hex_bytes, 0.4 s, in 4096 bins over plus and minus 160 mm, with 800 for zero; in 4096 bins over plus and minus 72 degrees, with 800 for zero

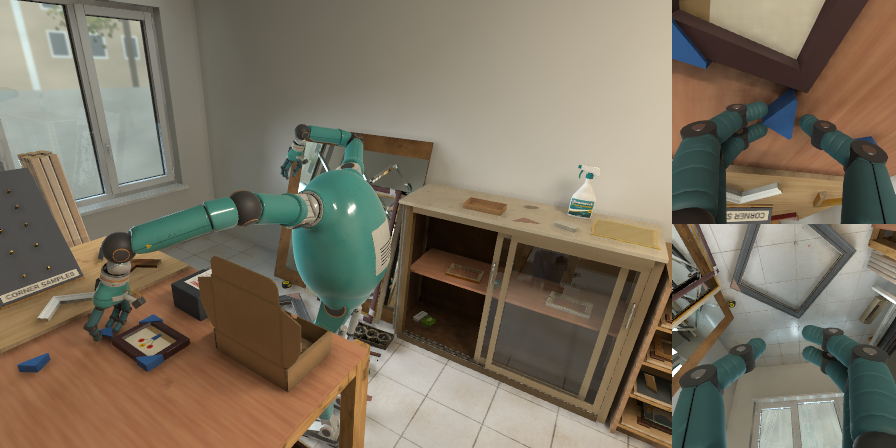R -220 509 1886, -29 93 21, -63 -2 -78, 35, tips 0 -27 146, 12 26 147, -12 26 147. L -554 613 785, -31 95 -3, -22 -11 -97, 30, tips 0 24 144, 12 -23 146, -12 -24 146. Base. Camera 637, 1 38 93, 100 -2 0

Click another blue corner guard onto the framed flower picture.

800800800800800800B8380080080080080080080080080080B7F7814800800800D2380080E8148007FF80F800814809800800800
